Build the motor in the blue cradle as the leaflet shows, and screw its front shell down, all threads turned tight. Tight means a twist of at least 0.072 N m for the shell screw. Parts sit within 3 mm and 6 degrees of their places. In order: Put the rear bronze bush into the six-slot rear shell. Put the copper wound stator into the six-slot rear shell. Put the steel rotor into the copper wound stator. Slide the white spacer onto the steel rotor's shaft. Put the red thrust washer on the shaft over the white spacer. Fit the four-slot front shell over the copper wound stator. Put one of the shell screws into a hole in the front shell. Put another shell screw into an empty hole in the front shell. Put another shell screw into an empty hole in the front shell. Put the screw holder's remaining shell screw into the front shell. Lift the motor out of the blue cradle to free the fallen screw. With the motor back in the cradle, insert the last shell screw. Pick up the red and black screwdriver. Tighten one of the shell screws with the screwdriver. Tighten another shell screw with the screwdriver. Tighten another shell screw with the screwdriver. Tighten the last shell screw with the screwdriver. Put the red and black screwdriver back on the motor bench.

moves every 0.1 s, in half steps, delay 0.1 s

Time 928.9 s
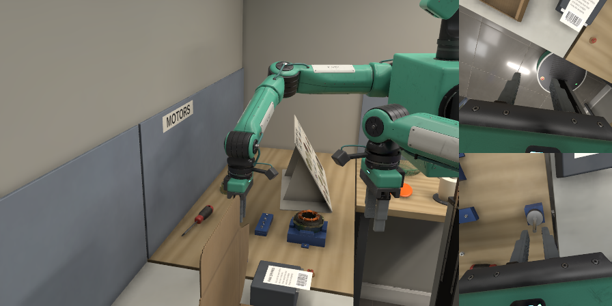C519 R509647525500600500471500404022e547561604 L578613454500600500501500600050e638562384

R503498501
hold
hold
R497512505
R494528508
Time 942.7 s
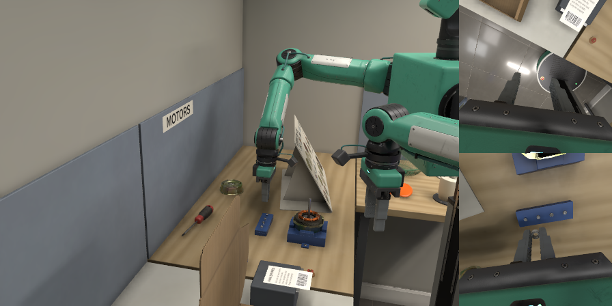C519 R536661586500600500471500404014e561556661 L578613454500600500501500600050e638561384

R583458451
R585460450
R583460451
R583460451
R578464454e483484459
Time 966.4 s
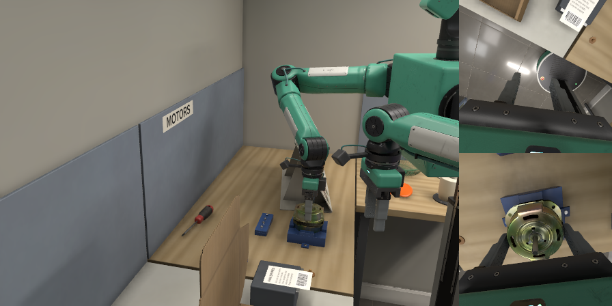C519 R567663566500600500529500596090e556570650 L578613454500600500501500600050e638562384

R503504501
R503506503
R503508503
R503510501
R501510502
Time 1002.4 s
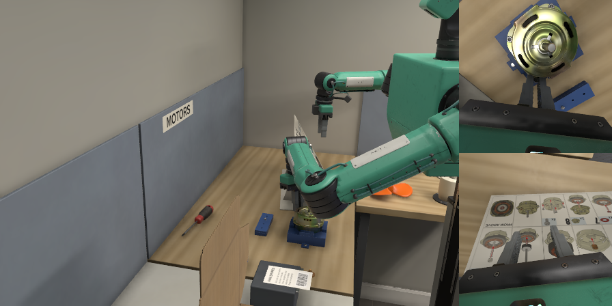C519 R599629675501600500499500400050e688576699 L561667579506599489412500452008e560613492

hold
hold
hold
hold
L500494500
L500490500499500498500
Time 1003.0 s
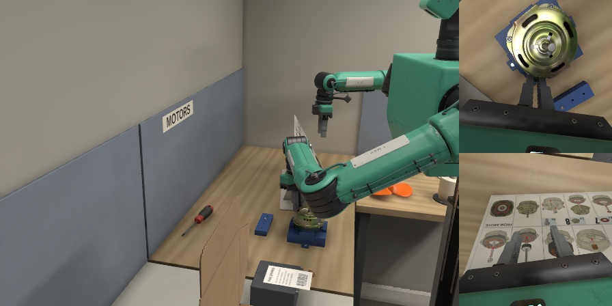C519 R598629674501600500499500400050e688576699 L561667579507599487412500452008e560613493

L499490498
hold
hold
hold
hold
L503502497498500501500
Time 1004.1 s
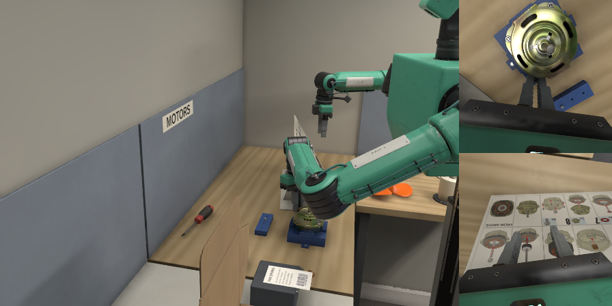C519 R599629675501600500499500400050e688576699 L561667579506599489412500452008e560613492

L501498502500500500500
hold
hold
hold
hold
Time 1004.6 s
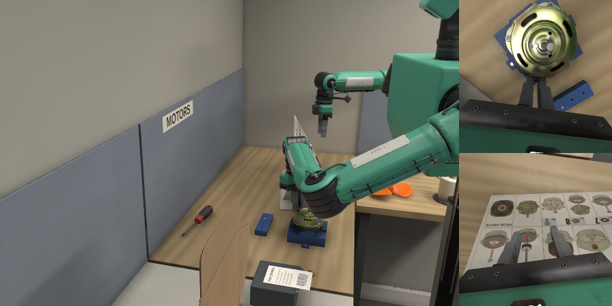C519 R598629674501600500499500400050e688576699 L561667579506599488412500452008e560613493

L502494499497498499500
L503488501495498497500
hold
hold
hold
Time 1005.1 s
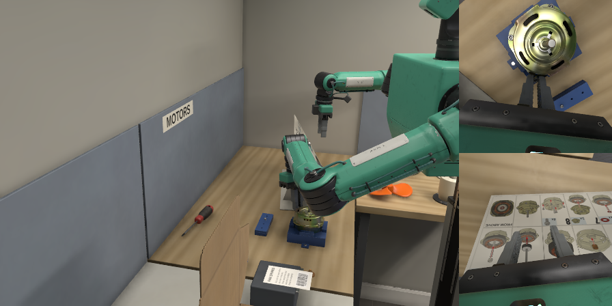C519 R598629675501600500499500400050e688576699 L561666579508599485413500451008e560612494

hold
L501500497
L503504497502502499500
L503506497503502501500
L503506495506500505500
L501506497513500508500
L501506497519500509500
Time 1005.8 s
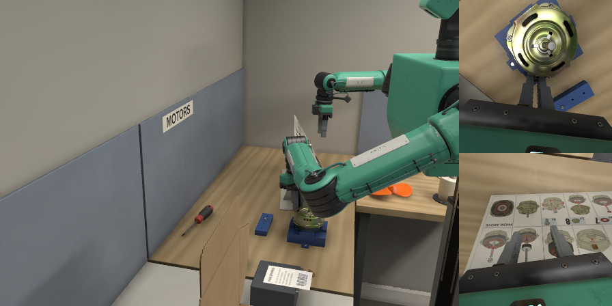C519 R598629675501600500499500400050e688576699 L561667579506599488412499452008e560613493

L503498497494500495500
hold
L501496504493500498500
hold
hold
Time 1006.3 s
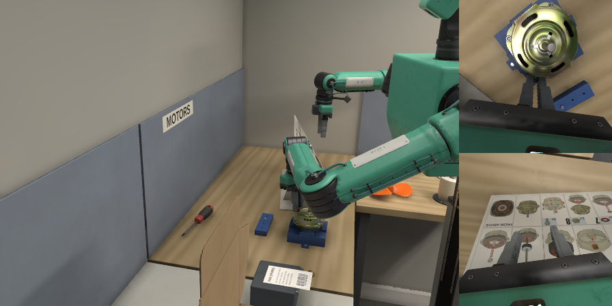C519 R598630675501600499499499400050e688576699 L561668579506599488412500452008e560613493

hold
L501492496497500499500
L503488495495500497500
L503490495
hold
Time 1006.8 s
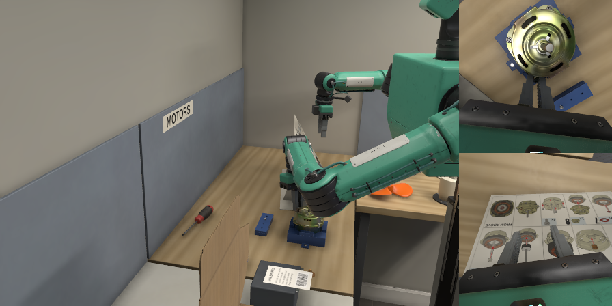C519 R598629674501600500499500400050e688576699 L561666578507599486412499452008e560612493

hold
hold
hold
L502502499
L502504499
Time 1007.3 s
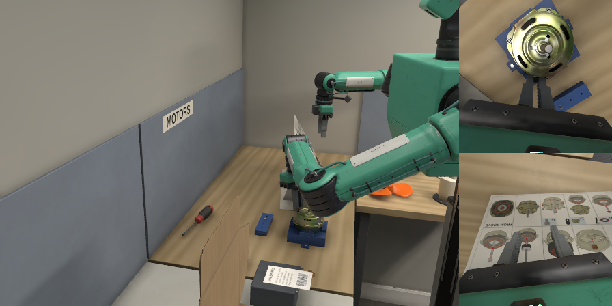C519 R598629674501600500499500400050e688576699 L561666578507599485413499452008e559612493

L504506499502500499500
L503508497505500503500
L503506497513500508500
L501504497520500510500
L501504497515500508500
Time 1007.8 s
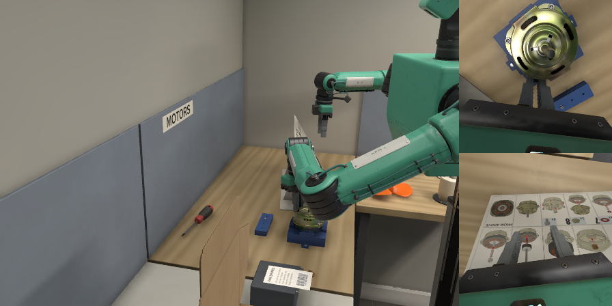C519 R598629675501600500499500400050e688576699 L561668578504600492413499452008e560613490

L501498497495500497500
hold
L502498499
hold
hold
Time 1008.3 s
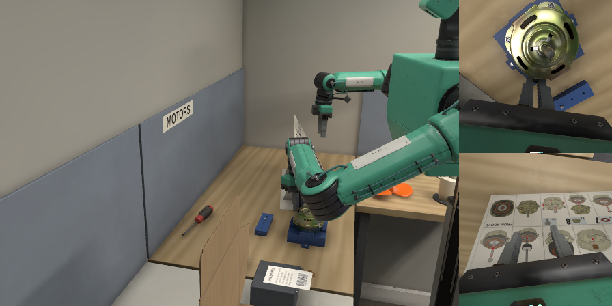C519 R598629675501600499499499400050e688576699 L561668578504600492413500452008e560613490

hold
L502498499501500502506
hold
L502498499500500500500
hold
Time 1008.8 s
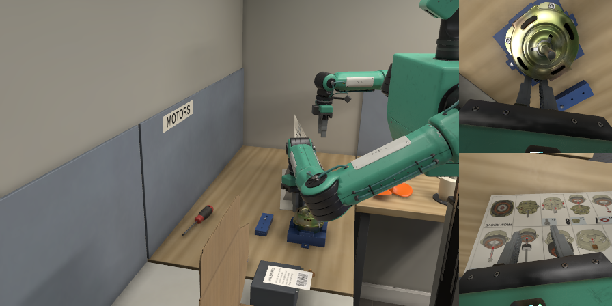C519 R598629675501600500499500400050e688576699 L561668578503600492413499452014e560613489

L501492497
L501466497
L496446499500492500504
L477462505501456502500
L455488510503420501500
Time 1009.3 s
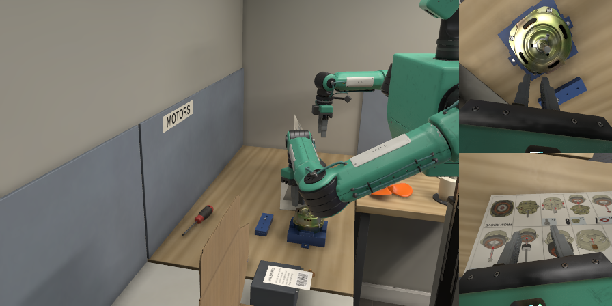C519 R598629674501600500499500400050e688576699 L560660579504600493416499446018e559611490

L441508512501400502500
L433518513501392504500e519530519
L433522515502388506500e522530522
L435522514499390504500e519524528
L439526513499396504500e518520530
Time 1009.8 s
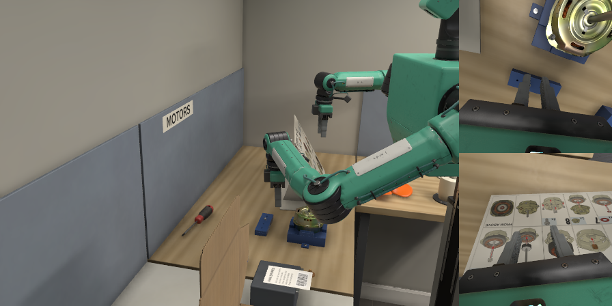C519 R598629675501600500499500400050e688576699 L542664583506600499498499400018e562616493

L449534510499412504500e517520528
L470538505499450504500
L490536501
L497520499501498502500
hold
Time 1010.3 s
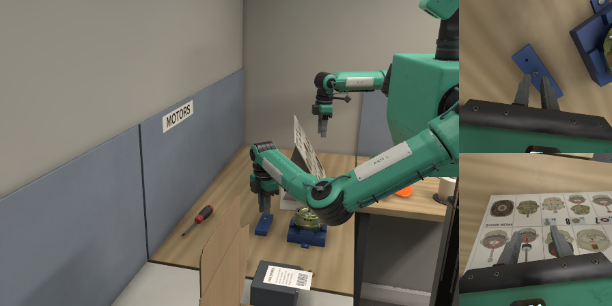C519 R598629675501600500499500400050e688576699 L533673585505600500548498413018e566621499

hold
L504500499
L504510499501500502500
L504520501499500504500
L502522499
L502520499
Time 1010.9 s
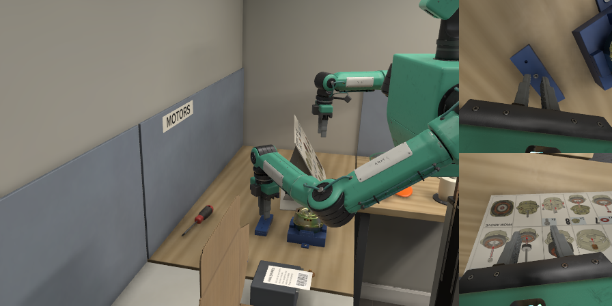C519 R598629675501600500499500400050e688576699 L533676585503600500549499413018e567622499

L501512497
hold
L501498497500500500489
hold
hold
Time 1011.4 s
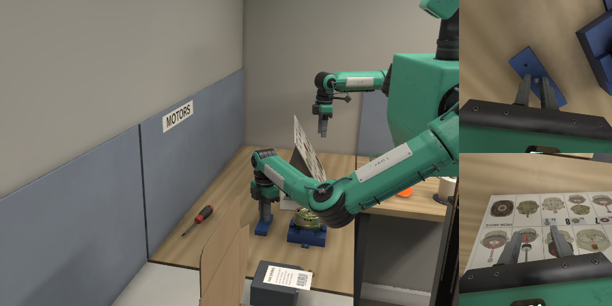C519 R599629675501600500499500400050e688576699 L533679585503600500549499413008e568623499

hold
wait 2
L501482497
L503464497
L511452488
L522448476
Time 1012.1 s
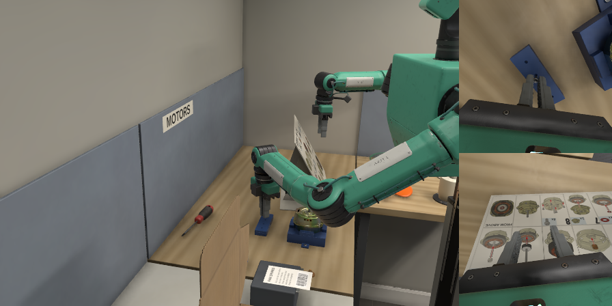C519 R598629675501600500499500400050e688576699 L534673584502600500549499413008e566621497

L539452456
L554458439
L560462431500500500500e499504425
L560462431e491486423
L562462430e482468422
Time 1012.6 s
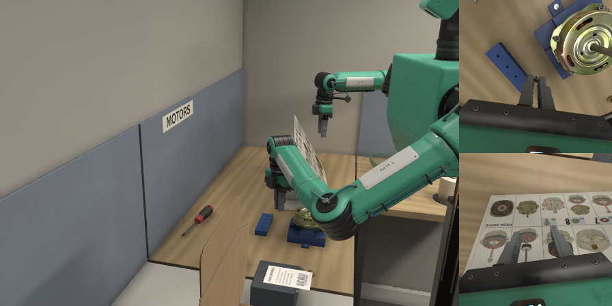C519 R599629674501600500499500400050e688576699 L545662571502600501549500413008e566622483

L557468436500500500500e482460428
L539490458e487468454
L519510479e493482479
L506512494
hold
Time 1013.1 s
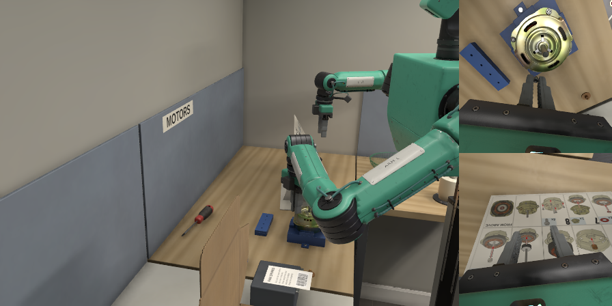C519 R599629674501600500499500400050e688575699 L556659560501600500549500413008e563615468

hold
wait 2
L501502497501500497500
L501504497501500496500
L501506497503500495500
L501508497505500494500
